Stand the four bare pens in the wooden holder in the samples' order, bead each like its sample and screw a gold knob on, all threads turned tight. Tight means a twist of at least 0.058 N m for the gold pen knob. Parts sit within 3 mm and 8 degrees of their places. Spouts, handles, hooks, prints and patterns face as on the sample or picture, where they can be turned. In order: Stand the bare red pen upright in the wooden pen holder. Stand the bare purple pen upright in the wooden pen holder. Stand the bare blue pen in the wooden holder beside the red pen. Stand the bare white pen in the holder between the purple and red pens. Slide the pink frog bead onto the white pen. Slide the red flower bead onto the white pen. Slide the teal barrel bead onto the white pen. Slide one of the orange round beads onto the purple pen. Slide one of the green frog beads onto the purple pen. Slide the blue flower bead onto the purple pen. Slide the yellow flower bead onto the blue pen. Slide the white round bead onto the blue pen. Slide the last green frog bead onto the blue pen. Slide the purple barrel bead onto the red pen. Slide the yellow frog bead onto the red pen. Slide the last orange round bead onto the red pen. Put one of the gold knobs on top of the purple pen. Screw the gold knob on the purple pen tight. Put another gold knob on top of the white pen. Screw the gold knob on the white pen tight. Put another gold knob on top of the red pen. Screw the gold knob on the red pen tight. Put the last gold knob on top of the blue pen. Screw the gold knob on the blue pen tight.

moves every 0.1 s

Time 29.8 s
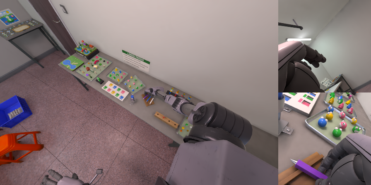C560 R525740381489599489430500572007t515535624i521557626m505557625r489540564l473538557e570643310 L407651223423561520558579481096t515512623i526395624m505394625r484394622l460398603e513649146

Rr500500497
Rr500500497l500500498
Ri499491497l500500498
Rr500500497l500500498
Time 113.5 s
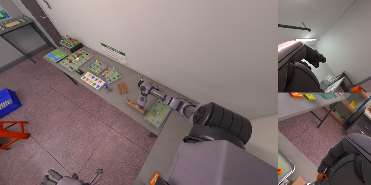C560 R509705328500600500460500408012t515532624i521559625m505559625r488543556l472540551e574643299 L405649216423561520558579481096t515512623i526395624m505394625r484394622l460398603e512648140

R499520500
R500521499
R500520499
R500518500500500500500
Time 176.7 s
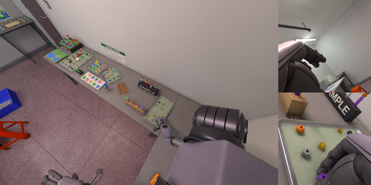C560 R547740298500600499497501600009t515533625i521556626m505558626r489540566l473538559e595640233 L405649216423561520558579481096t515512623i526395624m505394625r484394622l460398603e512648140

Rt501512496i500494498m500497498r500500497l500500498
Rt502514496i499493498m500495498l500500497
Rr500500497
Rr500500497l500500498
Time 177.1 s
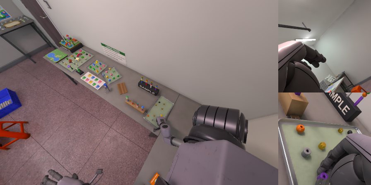C560 R547740298500600499497501600007t515535624i521556626m505558625r489540563l473538557e595640233 L405649216423561520558579481096t515512623i526395624m505394625r484394622l460398603e512648140

Rl500500498
Rr500500497l500500498
hold
R500499500r500501497l500501498
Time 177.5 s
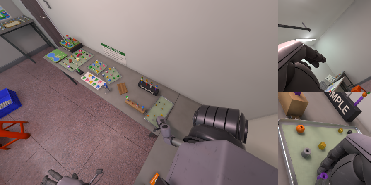C560 R547740298500600499497501600007t515535624i521556626m505558625r489540559l473538554e595640233 L405649216423561520558579481096t515512623i526395624m505394625r484394622l460398603e512648140

R499494501
R498486501
R495473503i499492497r500501499l500501498
R492464506
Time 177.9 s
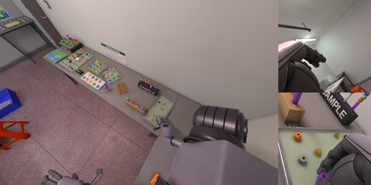C560 R546732299500600499497501600007t515535624i521556626m505558625r488542557l473539552e596638231 L405649216423561520558579481096t515512623i526395624m505394625r484394622l460398603e512648140

R486458511
R481458515r500501499l500501499
R475460518
R471465521
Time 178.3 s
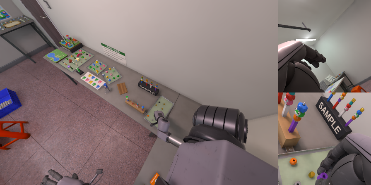C560 R537715305500600499497501600007t515535624i521556626m505558625r488543556l472540551e595638229 L405649216423561520558579481096t515512623i526395624m505394625r484394622l460398603e512648140

R468469524501500500500
R465473526
R463477527
R461480528
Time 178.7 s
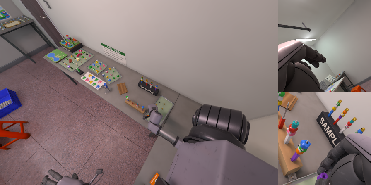C560 R523704316500600500497500600007t515535624i521556626m505558625r488543556l472540551e584645235 L405649216423561520558579481096t515512623i526395624m505394625r484394622l460398603e512648140

R461484528
R461487529
R460489530
R460491530500501500500
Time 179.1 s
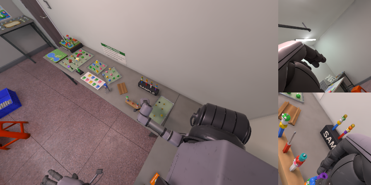C560 R506699329500600500497500600007t515535624i521556626m505558625r488543556l472540551e569652247 L405649216423561520558579481096t515512623i526395624m505394625r484394622l460398603e512648140

R459493530
R459495530
R461498528
R466501525
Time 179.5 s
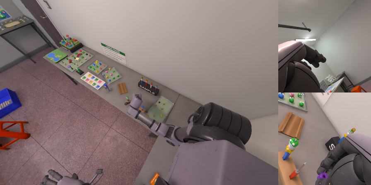C560 R490698341500600500498500600007t515535624i521556626m505558625r488543556l472540551e552654259 L405649216423561520558579481096t515512623i526395624m505394625r484394622l460398603e512648140

R473502520
R483502513
R493502505
R498501501
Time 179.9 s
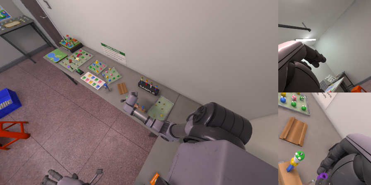C560 R483698345500600500498500600007t515535624i521556626m505558625r488543556l472540551e544653266 L405649216423561520558579481096t515512623i526395624m505394625r484394622l460398603e512648140

hold
hold
R499501500
R499503500
R498505500
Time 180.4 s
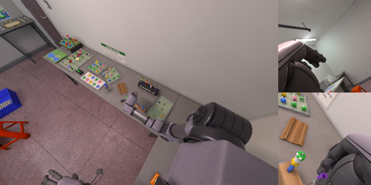C560 R483699346500600500498500600007t515535624i521556626m505558625r488543556l472540551e544653266 L405649216423561520558579481096t515512623i526395624m505394625r484394622l460398603e512648140

R498508500
R497510500
R498513500
R499515500
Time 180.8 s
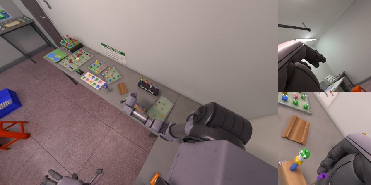C560 R482704345500600500498500600007t515535624i521556626m505558625r488543556l472540551e543653266 L405649216423561520558579481096t515512623i526395624m505394625r484394622l460398603e512648140

R500517500
R501520500
R501521500
R500520500
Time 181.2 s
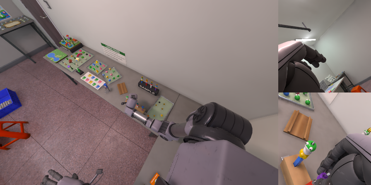C560 R482712345500600500498500600007t515535624i521556626m505558625r488543556l472540551e543653266 L405649216423561520558579481096t515512623i526395624m505394625r484394622l460398603e512648140

R500517500
R500513500
R500507500
R500503500
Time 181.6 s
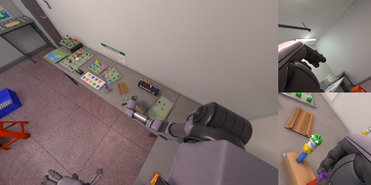C560 R482717345500600500498500600007t515535624i521556626m505558625r488543556l472540551e543653267 L405649216423561520558579481096t515512623i526395624m505394625r484394622l460398603e512648140

hold
Rt503512496
hold
Rt502509497i500494498m500497498
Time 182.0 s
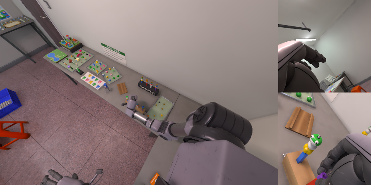C560 R482717346500600500498500600007t515535624i521556626m505558625r488543556l472540551e543653267 L405649216423561520558579481096t515512623i526395624m505394625r484394622l460398603e512648140

Rt500503499i500498499m500499499
Rt499500500i500501500m500501500
Rt499500500
Rt500499500i500501500m500501500
Ri500501500m500501500
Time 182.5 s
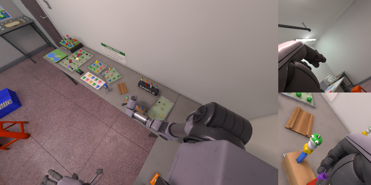C560 R482717345500600500498500600011t515533625i521558626m505559625r488543556l472540551e543653267 L405649216423561520558579481096t515512623i526395624m505394625r484394622l460398603e512648140

Rt500497500i500503500m500503500
Rt500494499i501507499m500507500r500499503l500499502
Rt500496500m500505501r500499505l500499504
Rt500499500m500502500r500499505l500499504
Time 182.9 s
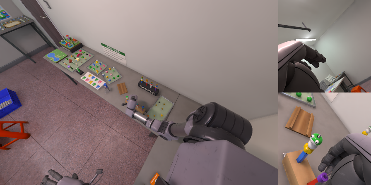C560 R482717345500600500498500600021t515528624i522564625m505565625r488542559l473539553e543653267 L405649216423561520558579481096t515512623i526395624m505394625r484394622l460398603e512648140

R500498500i500501500r500499505l500499505
R500492500r500499505l500499504
R501484500500501500500r500499504l500499504
R504472499500504500500
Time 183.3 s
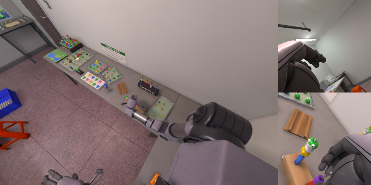C560 R483712345500600500499500600020t515529624i522565625m505564625r489540565l473538559e543653266 L405649216423561520558579481096t515512623i526395624m505394625r484394622l460398603e512648140

R510462497500507500500t500498500i500502500m500502500
R520461493500510500500t500495500i500505500m500505500
R530469489500511499500r500500501
R539481485500512499500
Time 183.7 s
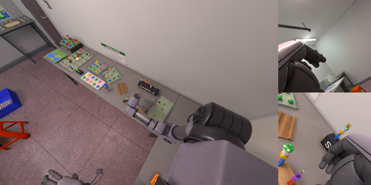C560 R492697342500600501513500599029t515525624i522569625m505569625r489540566l473538559e548654262 L405649216423561520558579481096t515512623i526395624m505394625r484394622l460398603e512648140

R545493483500512499500
R549504482500512500500
R549511482500512500500
R549515482500512499500
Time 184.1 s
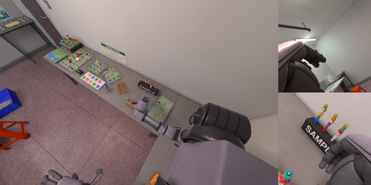C560 R512699334499600501530499595030t515525624i523570625m505569625r489540566l473538559e563654255 L405649216423561520558579481096t515512623i526395624m505394625r484394622l460398603e512648140

R547518482499512499500
R547521483499512500500
R547522483500512500500
R545523483500512499500
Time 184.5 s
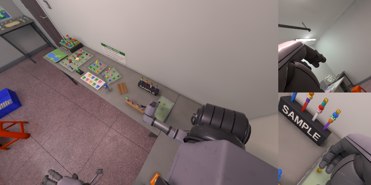C560 R531708327500600500546500589030t515525624i523570625m505569625r489540566l473538559e578651250 L405649216423561520558579481096t515512623i526395624m505394625r484394622l460398603e512648140

R546524483500512499500
R545526484500512500500
R544527484500512500500
R539527485500511500500
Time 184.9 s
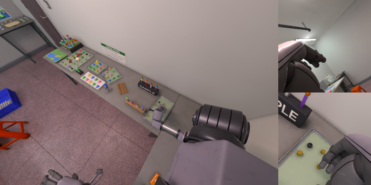C560 R550719320500600500561500579030t515525624i523570625m505569625r489540566l473538559e590646247 L405649216423561520558579481096t515512623i526395624m505394625r484394622l460398603e512648140

R534526487500510500500
R526522490500508500500
R516516494500506499500
R506508497
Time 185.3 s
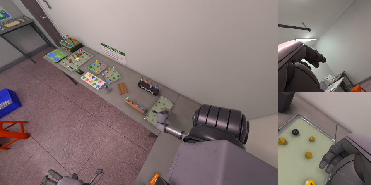C560 R559727317500600501569499572030t515525624i523570625m505569625r489540566l473538559e594644246 L405649216423561520558579481096t515512623i526395624m505394625r484394622l460398603e512648140

hold
hold
hold
R500504501
R500509501499500501500
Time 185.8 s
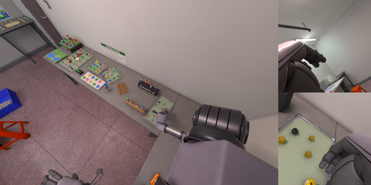C560 R559728316501600500569499572030t515525624i523570625m505569625r489540566l473538559e594644246 L405649216423561520558579481096t515512623i526395624m505394625r484394622l460398603e512648140

R500516500
R500521500
R500522500
R500520500
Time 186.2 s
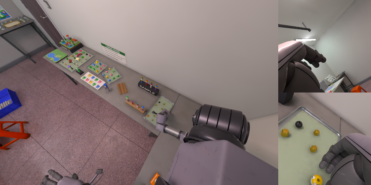C560 R559736317500600500569500572030t515525624i523570625m505569625r489540566l473538559e591646248 L405649216423561520558579481096t515512623i526395624m505394625r484394622l460398603e512648140

R500514500
R500508500
R500503500
hold
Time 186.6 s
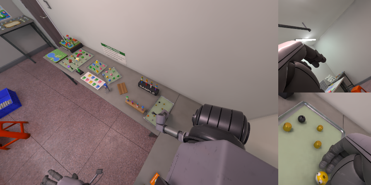C560 R559740317500600500569500572030t515525624i523570625m505569625r489540566l473538559e589647249 L405649216423561520558579481096t515512623i526395624m505394625r484394622l460398603e512648140

R500500500
Rt500504500i500497500m500497500
Rt500506500i500496500m500496500
Ri500496500m500496500
Rt500505500i500496500m500496500
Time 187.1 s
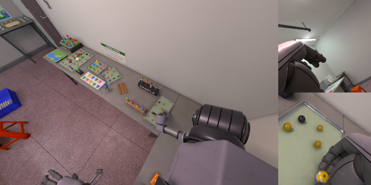C560 R559740317500600500569500572021t515530624i522566625m505566625r489540566l473538559e589647249 L405649216423561520558579481096t515512623i526395624m505394625r484394622l460398603e512648140

Rt500504500i500496500m500496500
Rt500499500i500496500m500495500
Rt501504499i500499500m500499500r500500499
Rt501509497i500498499m500498498r500500497l500500498
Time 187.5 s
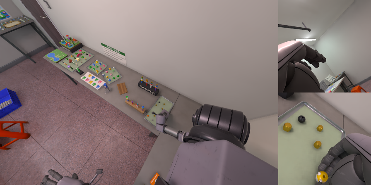C560 R559740317500600500569500572019t515529625i522563625m505563626r489540566l473538559e589647249 L405649216423561520558579481096t515512623i526395624m505394625r484394622l460398603e512648140

Rt502514496i500497499m500498498
Rt501511497m500496498r500500497l500500497
Ri500494498m500495498r500500497
Rl500500498
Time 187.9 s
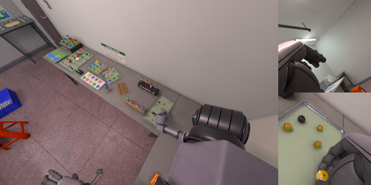C560 R559740317500600500569500572016t515533624i522565625m505564625r489540562l473538556e589647249 L405649216423561520558579481096t515512623i526395624m505394625r484394622l460398603e512648140

Rr500500497l500500498
Rl500500498
Rr500501497l500501498
R499498500
